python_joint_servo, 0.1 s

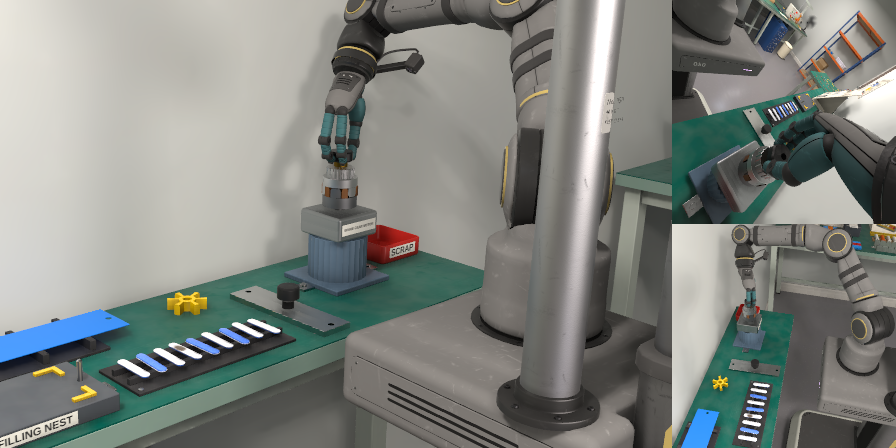R joints 52 47 53 71 -2 95 -114, 465 -83 986, 0 0 -100, -35 94 0, 23, tips 17 22 104, 21 56 105, 4 59 104. Torso joints 519. Base. Camera -483 821 1264, 70 -66 -28, -68 -73 3
arm.servo_j([0.907, 0.814, 0.917, 1.232, -0.043, 1.653, -1.998])
arm.gripper.move(0.023)
arm.move_thumb(0.017, 0.022, 0.104)
arm.move_index(0.021, 0.056, 0.105)
arm.move_middle(0.004, 0.059, 0.104)
torso.move(0.519)
base.move(0.000, 0.000, 0.000)

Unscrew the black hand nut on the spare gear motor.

arm.servo_j([0.906, 0.814, 0.917, 1.232, -0.042, 1.652, -1.997])
arm.gripper.move(0.009)
arm.move_thumb(0.016, 0.062, 0.081)
arm.move_index(0.017, 0.035, 0.096)
arm.move_middle(0.004, 0.042, 0.096)
